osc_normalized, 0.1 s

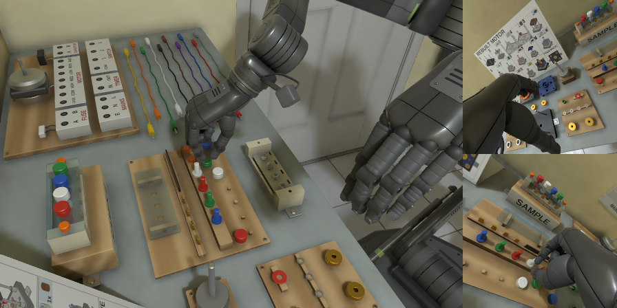R 605 -279 72, 7 -2 -100, 96 -25 8, 0, tips 15 37 124, 16 57 125, 6 44 72, -10 40 64, -21 39 58. L 531 12 240, 0 0 -100, -100 0 0, 96, tips 15 12 123, 21 -106 124, 4 -106 125, -13 -107 122, -28 -104 102. Camera 825 158 517, -39 -63 -67, -86 51 2

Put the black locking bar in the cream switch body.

[0.079, -0.075, -0.042, -0.006, -0.007, -0.017, 0.97, 0.000, 0.000, 0.000, 0.000, 0.000, 0.000, 0.000, 0.000, 0.000, 0.000, 0.000, 0.000, 0.000, 0.000, 0.000, 0.000, 0.000, 0.000, 0.000, 0.000, 0.000, -1.00, 0.000, 0.000, 0.000, 0.000, 0.000, 0.000, 0.000, 0.000, 0.000, 0.000, 0.000, 0.000, 0.000, 0.000, 0.000]
